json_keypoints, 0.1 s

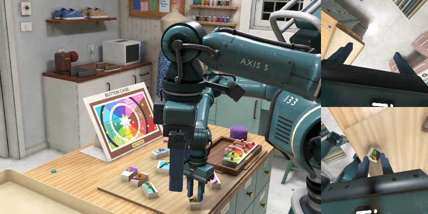R 359 -90 918, 0 -1 -100, 84 -54 0, 30. L 372 451 1290, 0 0 -100, 0 100 0, 110. Base. Camera 328 1016 1569, 13 -95 -30, -99 -15 2
{"right": {"points": [358.9, -89.0, 1038.4, 337.5, -76.5, 918.3, 379.8, -104.1, 918.5]}, "left": {"points": [372.0, 451.3, 1410.2, 371.9, 516.4, 1290.2, 372.2, 386.4, 1290.2]}, "base": [0.0, 0.0, 0.000]}

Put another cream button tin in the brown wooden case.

{"right": {"points": [358.8, -89.1, 1030.4, 350.0, -84.7, 910.4, 367.2, -95.9, 910.4]}, "base": [-0.1, -0.1, 0.000]}
